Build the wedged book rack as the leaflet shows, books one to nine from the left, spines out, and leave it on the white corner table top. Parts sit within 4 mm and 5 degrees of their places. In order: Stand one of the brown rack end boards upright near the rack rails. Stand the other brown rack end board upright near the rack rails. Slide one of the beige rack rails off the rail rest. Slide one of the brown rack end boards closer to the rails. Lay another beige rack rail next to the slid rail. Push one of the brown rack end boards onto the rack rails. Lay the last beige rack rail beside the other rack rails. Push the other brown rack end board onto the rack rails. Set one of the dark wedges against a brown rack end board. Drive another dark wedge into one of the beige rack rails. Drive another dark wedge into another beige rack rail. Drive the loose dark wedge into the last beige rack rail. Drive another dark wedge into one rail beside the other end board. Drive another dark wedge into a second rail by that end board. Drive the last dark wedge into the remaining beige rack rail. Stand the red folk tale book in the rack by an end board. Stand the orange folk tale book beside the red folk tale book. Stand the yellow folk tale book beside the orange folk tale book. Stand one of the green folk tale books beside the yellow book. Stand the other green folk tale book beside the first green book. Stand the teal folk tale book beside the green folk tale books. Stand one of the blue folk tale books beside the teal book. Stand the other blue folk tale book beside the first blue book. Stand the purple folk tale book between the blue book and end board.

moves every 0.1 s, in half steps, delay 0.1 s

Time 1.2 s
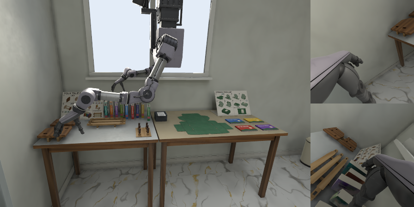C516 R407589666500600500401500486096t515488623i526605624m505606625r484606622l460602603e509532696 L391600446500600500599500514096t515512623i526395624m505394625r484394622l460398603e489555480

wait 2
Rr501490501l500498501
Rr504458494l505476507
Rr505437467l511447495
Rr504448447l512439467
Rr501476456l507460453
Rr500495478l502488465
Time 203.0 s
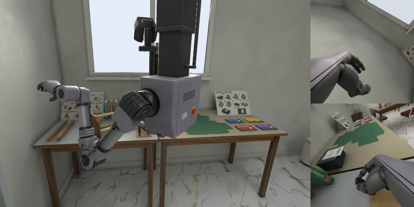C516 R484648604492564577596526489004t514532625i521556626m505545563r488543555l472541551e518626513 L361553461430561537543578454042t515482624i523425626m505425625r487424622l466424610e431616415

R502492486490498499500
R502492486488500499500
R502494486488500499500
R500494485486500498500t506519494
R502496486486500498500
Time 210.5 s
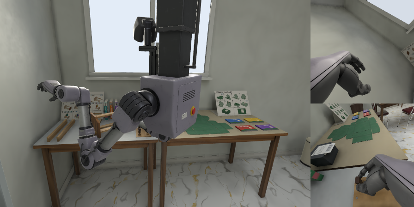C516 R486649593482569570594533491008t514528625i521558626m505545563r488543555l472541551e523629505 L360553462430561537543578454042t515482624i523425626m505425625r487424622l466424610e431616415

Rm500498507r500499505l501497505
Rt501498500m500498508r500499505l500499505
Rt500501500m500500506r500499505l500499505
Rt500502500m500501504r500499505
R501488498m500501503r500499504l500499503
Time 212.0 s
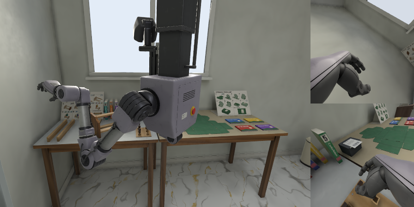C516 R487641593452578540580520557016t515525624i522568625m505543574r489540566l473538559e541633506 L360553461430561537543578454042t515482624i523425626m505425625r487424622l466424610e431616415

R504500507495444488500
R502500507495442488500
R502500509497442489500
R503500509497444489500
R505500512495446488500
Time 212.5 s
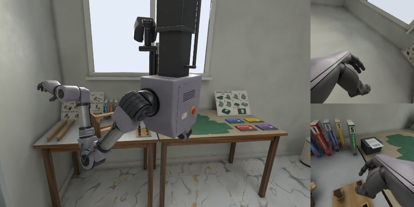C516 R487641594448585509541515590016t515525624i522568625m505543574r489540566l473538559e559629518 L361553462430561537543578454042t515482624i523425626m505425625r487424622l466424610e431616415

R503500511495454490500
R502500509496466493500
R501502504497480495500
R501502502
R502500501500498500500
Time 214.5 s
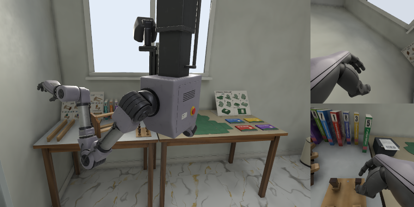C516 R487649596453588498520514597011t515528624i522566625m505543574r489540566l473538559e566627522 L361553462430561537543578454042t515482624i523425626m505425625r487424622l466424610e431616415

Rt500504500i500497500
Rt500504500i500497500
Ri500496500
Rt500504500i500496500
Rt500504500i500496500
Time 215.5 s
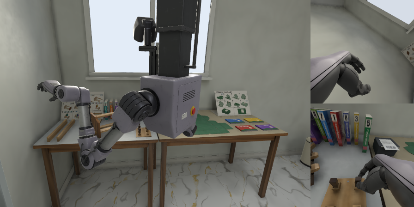C516 R487649596453588498520514597000t515536624i521558625m505544573r489540565l473538559e566627522 L360553462430561537543578454042t515482624i523425626m505425625r487424622l466424610e431616415

R500496500t502516494m500500497r500500497l500500497
R500476500i499485494m500500497r500500497
R495456503t504515495m500500497l500500498
R472444517504494501500m500500497r500500497l500500498
R445442530505488504500m500500497r500501497l500500498
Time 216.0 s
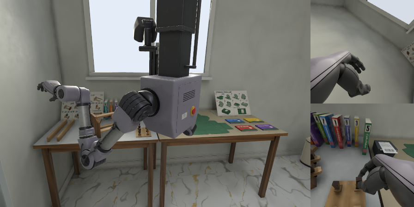C516 R485640597452588498518512598000t513537624i521557625m505544568r489540561l473538555e564626526 L361553461430561537543578454042t515482624i523425626m505425625r487424622l466424610e431616415

R419442543509484505500
R401440552512480503500m500500497r500501497l500501498
R394440556513478504500
R393440558515476506500
R395446559519472508500t505515495m500501498r500501499l500501498
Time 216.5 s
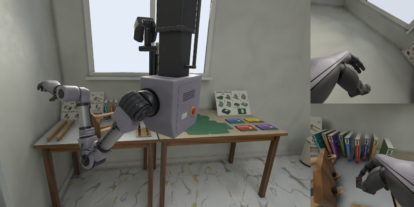C516 R459624611449586497499503600000t513537624i521558625m505544565r488541557l473539553e535621535 L360553462430561537543578454042t515482624i523425626m505425625r487424622l466424610e431616415

R394450561521468508500
R396460561522464511500
R403470561522464511500
R428486547521470508500
R455496531515478506500
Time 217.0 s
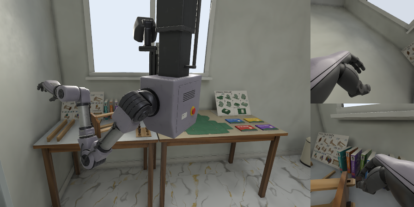C516 R433614626444583495468484593000t514537624i521558625m505545563r488542556l472539551e515607545 L360553462430561537543578454042t515482624i523425626m505425625r487424622l466424610e431616415

R481504513507490504500
R496504505503498503500
hold
hold
hold
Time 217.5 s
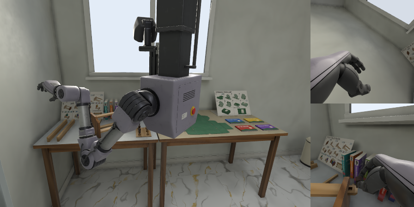C516 R430615628442582495464480591000t514537624i521558625m505545563r488542556l472539551e514605546 L361553461430561537543578454042t515482624i523425626m505425625r487424622l466424610e431616415

R490504491501504502500
R482508482502510507500
R479510479502512507500
R482508482502510507500
R490504491503506505500
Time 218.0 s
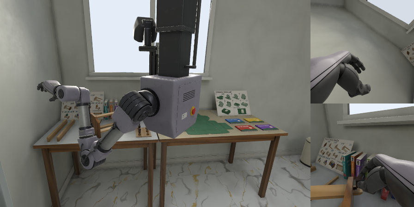C516 R426616624438579501472477593000t514537624i521558625m505545563r488542556l472539551e512609540 L360553461430561537543578454042t515482624i523425626m505425625r487424622l466424610e431616415

hold
hold
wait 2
R501506498
R501510496501500502500
R501508496
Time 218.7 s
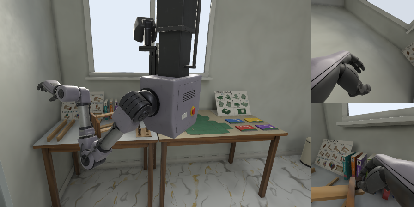C516 R426617624438578502473476593000t514537624i521558625m505545563r488542556l472539551e513610539 L360553462430561537543578454042t515482624i523425626m505425625r487424622l466424610e431616415

R503506497
R503502497
R503500497498500499500
R502500499495500496500
R500498500490500493500
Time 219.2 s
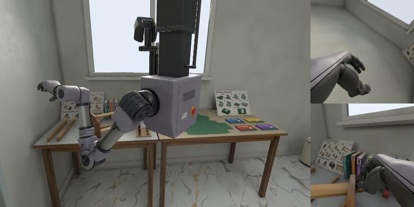C516 R427618623437578502473476593000t514537624i521558625m505545563r488542556l472539551e513611539 L361553461430561537543578454042t515482624i523425626m505425625r487424622l466424610e431616415

R494496505485500487500
R491496510482498484500t506515494i499484493r500501500l500501500
R490498512478498481500
R492498512478500481500
R491498510482500484500
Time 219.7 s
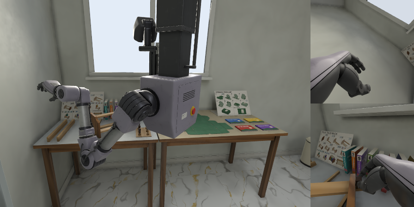C516 R425618625448585488471495596000t515537624i521557625m505545563r488543556l472540551e505599545 L360553462430561537543578454042t515482624i523425626m505425625r487424622l466424610e431616415

R491500508487500488500
R494504505490500491500
R497506503
R499506502
hold
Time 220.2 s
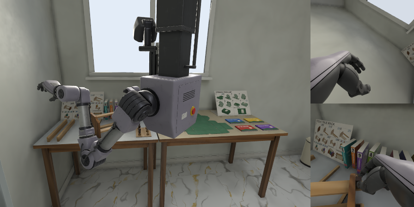C516 R424619626455587480471507595000t516536624i521557625m505545563r488543556l472540551e500592548 L360553462430561537543578454042t515482624i523425626m505425625r487424622l466424610e431616415

hold
R498508501497494495500
R494514505493488489500
R494518507491490489500
R494518507490494491500t504516494i499485494
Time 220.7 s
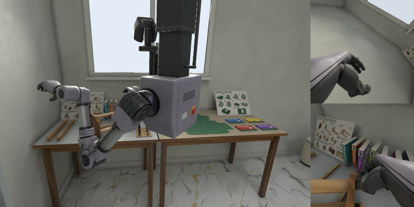C516 R423621627461588474466512593000t516536624i521557625m505545563r488543556l472540551e497585550 L360553462430561537543578454042t515482624i523425626m505425625r487424622l466424610e431616415

R494518505490496491500
R498514501494498492500
R500512500497500495500
R501516498497500497500
R501510498
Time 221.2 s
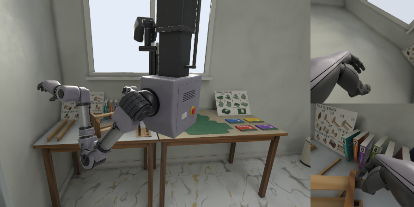C516 R423625627467589468464520591000t515536624i521557625m505545563r488543556l472540551e493571553 L360553462430561537543578454042t515482624i523425626m505425625r487424622l466424610e431616415

hold
hold
Rt502512496i499489496
Rt501504499i500496499
Rt500499500i500501500
hold
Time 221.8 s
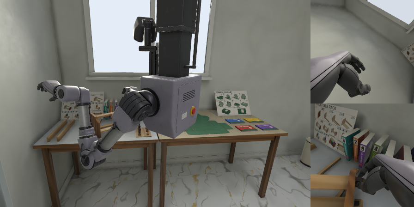C516 R423626627467589467464520591001t515535624i521558625m505545563r488543556l472540551e493571553 L360553462430561537543578454042t515482624i523425626m505425625r487424622l466424610e431616415

Rt500499500i500501500
hold
Rt500497500i500502500
Rt500494500i500506500m500499503r500499503l500499502
Rt500494500i501508500m500499507r500499505l500499504
Ri500505500m500498507r500499505l500499504
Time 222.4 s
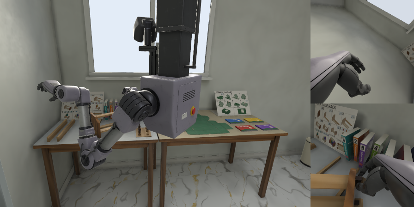C516 R423626627467589467465521591009t515530624i522564625m505544566r488542559l472539553e493571553 L360553461430561537543578454042t515482624i523425626m505425625r487424622l466424610e431616415

Ri500501500m500500506r500499505l500499505
Rm500500505r500499505l500499504
R501498502r500499504l500499504
R508486509l500499502
R516472515r500499501
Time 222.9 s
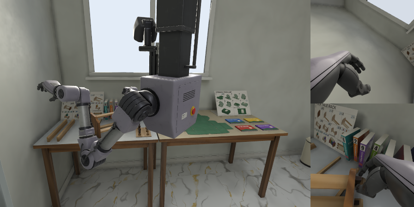C516 R423625628467589467465521591011t515528624i522565625m505543574r489541565l473538559e493571553 L360553461430561537543578454042t515482624i523425626m505425625r487424622l466424610e431616415

R522470519
R522478517
R514486510
hold
hold
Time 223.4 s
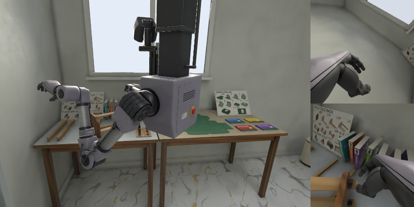C516 R428620631467589467465521591011t515528624i522565625m505543574r489540566l473538559e496571555 L360553462430561537543578454042t515482624i523425626m505425625r487424622l466424610e431616415

hold
Lt500501500i500498500
Lt500507501i501491501m500509497r500506498l500501499
Lt500518501i502482501m500523480r502522487l503516496
Lt500525499i502475499m500530461r502533467l506531482
Lt500522498i502482499m500521455r502529453l507536462
Lt500515498i501488498m500508471r500513460l504522457
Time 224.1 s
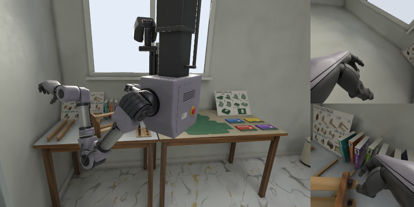C516 R428620631467589467465521591011t515528624i522565625m505543574r489540566l473538559e496571555 L360553462430561537543578454063t515505624i525399626m505455588r489458590l472456591e431616415

Lr500503477l501508471
Lm500500496
Lr500500497l500500496
R501492496504500501500 L496508501496500499500t500494502i499505501l500499497
R506480485512498501500 L487520500490498499500t500490502i499509501
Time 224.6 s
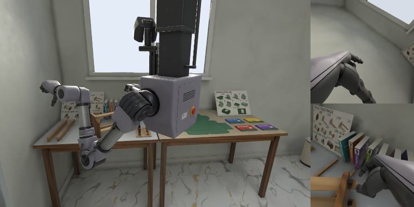C516 R428619631467589468464519591011t515528624i522565625m505543574r489540566l473538559e496574555 L360553462430561537543577453070t515511623i526396625m505456574r489460566l473463561e431616415

R513472477516494503500 L484530499484498499500t500488501i499511500
R515462471520492504500 L479540500478498498500t500489500i499511500
R521444464527490506500 L472554502470498497500t500491499i499510500
R526434454534488506500 L466566502463500497500t500491500i499510500
R532424443540486506500 L465580500457500496500t500490500i499511500
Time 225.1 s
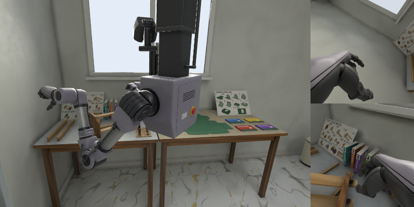C516 R433606623465593488458496590011t515528624i522565625m505543574r489540566l473538559e505597548 L353566461431570520545563437044t515494624i524414626m505456574r489460566l473462560e432617415

R536408434548482508500 L463594499449502495500t500489500i499511500
R542396429553480510500 L465606500443506494500t500489500i499511500
R542396427555480510500 L473606500444510492500t500491500i499511500
R543394425558480509500 L478606498442514491500t500493500i500505500
R543396425556480508500 L483604495443518489500t500493500i500505500
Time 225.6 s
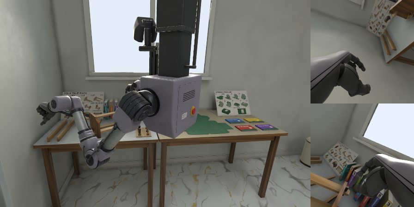C516 R443579605457586528446451568011t515528624i522565625m505543574r489540566l473538559e514612538 L345595460436576487542520411022t515480625i523430626m505456574r489460566l473462560e435618419

R542398429553480510500 L491602495445520488500t500495499i499509498m500500499r500500499l500500499
R540402435553480510500 L497596495449522489500t500501500i500501500m500501500r500499500
R535416444548484508500 L503598497450526487500t500499500i500499500r500500501
R525440457534488506500 L506596493450528485500t500493499i499505499m500500499r500500499
R514464475520492504500 L509592492453530484500t501483496i499516495m500500497r500500497l500500498
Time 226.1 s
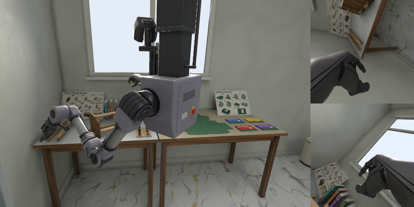C516 R453555590445564554443424532011t515528624i522565625m505543574r489540566l473538559e518616534 L344622457439571465519470407015t515475624i522434625m505457574r489460566l473462559e438619424

R505484491 L514588494455534483500t499500500i500499500m500499500r500500499l500500501
R501496498 L520586496458536481500t500505501m500500501r500500501l500500501
L523584494460536482500i501489503m500500502
L525582493460536480500t500504501
L529578492463538479500
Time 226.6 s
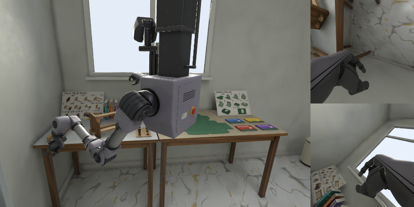C516 R454553588444561556443423528011t515528624i522565625m505543574r489540566l473538559e518616535 L350646455437565458481435427014t515474624i522433625m505457574r489460566l473462559e441619428

L535576494465542477500
L535574494468542476500
L540574493469542472500
L542568494472542473500
L546568493473544471500
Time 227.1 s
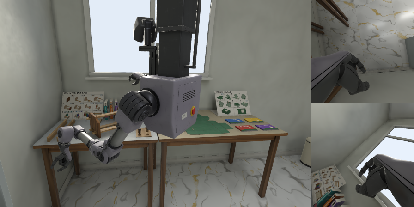C516 R453553589444561556443423528011t515528624i522565625m505543574r489540566l473538559e518616535 L360666453437568463442427465015t515475624i522433625m505457574r489460566l473462559e445619431

L548566491476542470500
L550562492476544468500
L550558492478544468500
L555556491481542467500
L557554490483542466500
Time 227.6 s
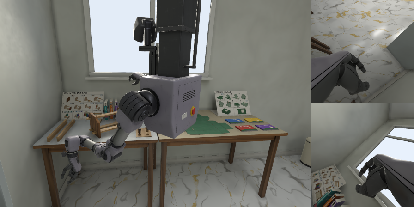C516 R454553589444561556443423528011t515528624i522565625m505543574r489540566l473538559e518616535 L374684451445579472417446510015t515475624i522433625m505457574r489460566l473462559e448620435

L557550490485542464500
L557544492485540464500
L548536493488534469500
L535526494492524477500
L522514496496514486500
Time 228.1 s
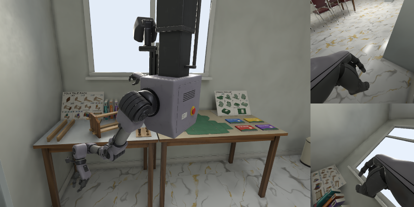C516 R454553589444561556443423528011t515528624i522565625m505543574r489540566l473538559e518616535 L389695449462590479414474544015t515475624i522433625m505457574r489460566l473462559e450619437

R500500500 L509506498
hold
hold
hold
R500498500 L500496500
R500490500e501490502 L500490500e500490500
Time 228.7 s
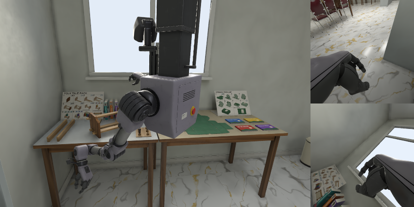C516 R454553589444561556443423528011t515528624i522565625m505543574r489540566l473538559e518616535 L390696449464591479414477546015t515475624i522433625m505457574r489460566l473462559e450619437

R500480500e502478501 L500480500e498478501
R500470500e502468501 L499470502e498466501
R500462500e500462500 L500462500e499462502
R500452500e497454503 L500452500e502458501
R500446500e492450506 L500446500e502460499
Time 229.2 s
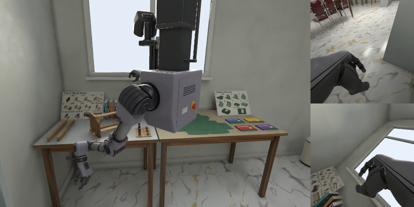C516 R454543589444561556443423528011t515528624i522565625m505543574r489540566l473538559e518607535 L390687449464591479414477546015t515475624i522433625m505457574r489460566l473462559e451611437

R500452500e494454505 L500452500e502458501
R500454500e498456501 L500454500e500458500
R500458500e500458500 L500458500e500458500
R500456500e499458502 L500458500e500458500
R500462500e502460499 L500462500e498458501
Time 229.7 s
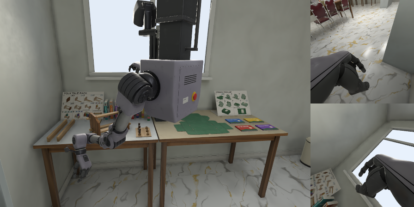C516 R454530589444561556443423528011t515528624i522565625m505543574r489540566l473538559e517594536 L390674449464591479414477546015t515475624i522433625m505457574r489460566l473462559e451599437

R500460500e501460498 L500460500e499458502
R500460500e501460498 L500460500e498458501
R498460499e500458500 L500458500e500458500
R500460500e500460500 L500458500e500458500
R500458500e499458502 L500456500e500458500
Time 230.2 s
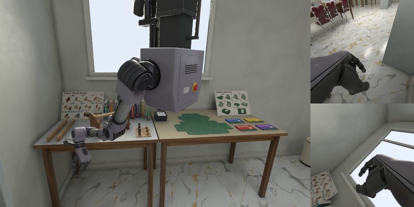C516 R454519589444561556443423528011t515528624i522565625m505543574r489540566l473538559e517583536 L390662449464591479414477546015t515475624i522433625m505457574r489460566l473462559e451588437

R500458500e499460502 L500460500e500460500
R500460500e500460500 L500460500e500460500
R500460500e502460499 L500462500e498458501
R500462500e502460499 L500462500e498456501
R500460500e502460501 L500460500e500458500
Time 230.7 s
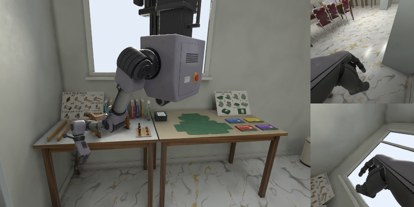C516 R454508589444561556443423528011t515528624i522565625m505543574r489540566l473538559e517572536 L390651449464591479414477546015t515475624i522433625m505457574r489460566l473462559e451576437

R500460500e500460500 L500458500e500460500
R500460500e502460501 L500460500e500458500
R500468500e506464495 L500468500e498456501
R500476500e508472494 L500476500e495460503
R500488500e505484497 L501486498e498478501
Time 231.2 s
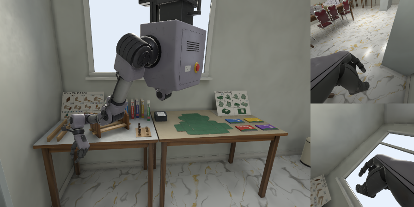C516 R454499589444561556443423528011t515528624i522565625m505543574r489540566l473538559e518562535 L390642449464591479414477546015t515475624i522433625m505457574r489460566l473462559e450565438

Le500496500
R500498500
hold
hold
hold
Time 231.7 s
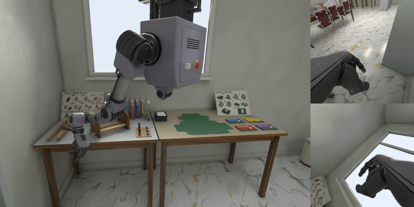C516 R454498589444561556443423528011t515528624i522565625m505543574r489540566l473538559e519561535 L390641449464591479414477546015t515475624i522433625m505457574r489460566l473462559e450565437

B500498498
L499500502 B500492489
B499483477
B498474464
B498466452
B497459442
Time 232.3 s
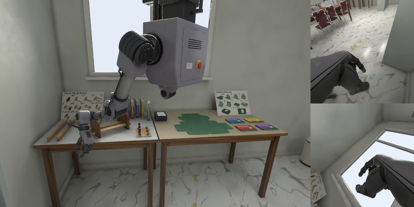C516 R472498600449561560446423533011t515528624i522565625m505543574r489540566l473538559e536561543 L396641466462591482419477553015t515475624i522433625m505457574r489460566l473462559e457564454

B497454436
B496449429
B495447425
B495446424
B495449428
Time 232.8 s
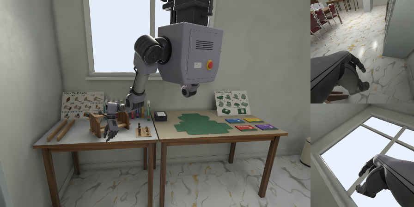C516 R535498628466561571456422546011t515528624i522565625m505543574r489540566l473538559e583561556 L427641519459591492435477573015t515475624i522433625m505457574r489460566l473462559e483564491

B495452432
B496456438
B497461446
B498468455
B499476465
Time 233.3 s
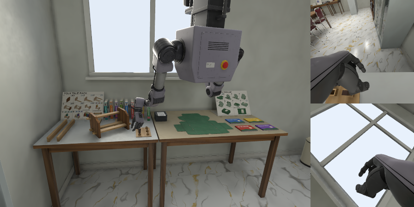C516 R596498637484561577468422555011t515528624i522565625m505543574r489540566l473538559e624561556 L466641556458591502454477586015t515475624i522433625m505457574r489460566l473462559e512564515

B500486479
B500494491
hold
hold
hold
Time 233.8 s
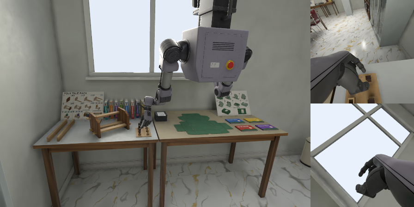C516 R610498637488561578471423556011t515528624i522565625m505543574r489540566l473538559e630561555 L475641563458591505459477588015t515475624i522433625m505457574r489460566l473462559e517564518

hold
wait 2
E502501
E517503
E546506
E580511
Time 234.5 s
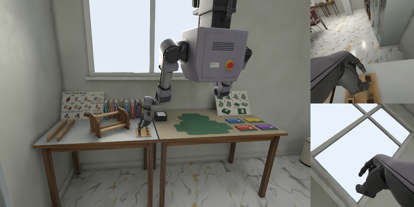C516 R610498637488561578471423556011t515528624i522565625m505543574r489540566l473538559e630561555 L475641563458591505459477588015t515475624i522433625m505457574r489460566l473462559e517564518

E609515
E628518
E633518
E625517
E602514
